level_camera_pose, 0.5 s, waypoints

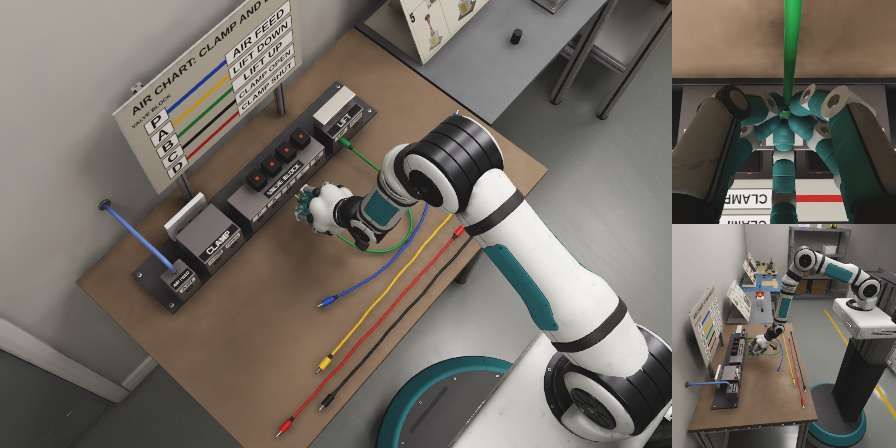R -55 1355 601, -51 73 45, -83 -55 -4, 8, tips 0 -13 146, 16 -1 146, 7 9 145, -7 9 145, -11 -4 145. Base. Camera 2264, 0 93 38, 100 0 0
R486839400449573545417445496008t500500500i500500500m500500500r500500500l500500500 B500500500

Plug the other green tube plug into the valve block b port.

R484839402449573545417445496000t500503499i494498498m499499499r501498499l501501500
